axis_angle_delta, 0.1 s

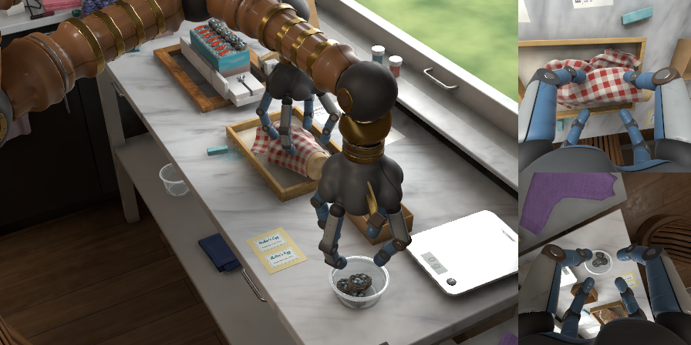R 590 -468 203, 0 0 -100, -39 92 0, 68, tips 0 -44 179, 44 0 179, 0 43 179, -44 0 179. L 732 -1 89, 0 -13 -99, 70 -71 9, 97, tips 0 59 179, 59 0 179, 0 -58 179, -58 0 179. Base. Camera 134 -1141 965, 32 73 -61, 90 -43 -4

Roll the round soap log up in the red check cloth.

right position: 0.0 0.0 0.0; gripper: 6.7; thumb: 0.0 0.0 -0.1; index: 0.0 0.0 0.0; middle: 0.0 0.0 0.0; ring: 0.0 0.0 0.0
left position: 0.0 0.0 -2.0; rotation: 0.76 -0.60 -0.24 0.1; gripper: 9.8; thumb: 0.0 0.0 0.0; index: 0.1 0.0 0.0; middle: 0.0 0.0 0.0; ring: 0.0 0.0 0.0
base: 0.0 0.0 0.0
